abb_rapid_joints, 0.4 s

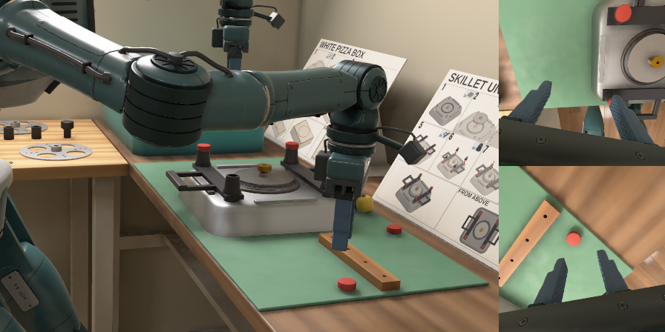R joints 71 38 -75 81 -105 91 -122, 532 -225 890, -1 0 -100, -30 -95 0, 42. L joints 104 67 -98 117 -83 91 -130, 397 292 1008, 1 -1 -100, 1 -100 1, 80. Torso joints 401. Base. Camera 321 -1206 1241, 8 96 -25, 100 -6 6
T_ROB_R: MoveAbsJ [71.1,38.2,-74.7,80.7,-104.6,91.2,-122.1], vmax, fine, tool0;
T_ROB_R: g_MoveTo 41.8;
T_ROB_L: MoveAbsJ [103.7,67.3,-98.2,116.7,-83.2,90.9,-130.1], vmax, fine, tool0;
T_ROB_L: g_MoveTo 80.1;
Set_torso [400.9];
Set_base [0.0,0.0,0.0];

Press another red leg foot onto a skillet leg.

T_ROB_R: MoveAbsJ [69.8,34.6,-75.8,75.3,-106.7,87.9,-122.4], vmax, fine, tool0;
T_ROB_L: MoveAbsJ [103.8,67.4,-97.9,115.6,-83.1,91.3,-132.1], vmax, fine, tool0;
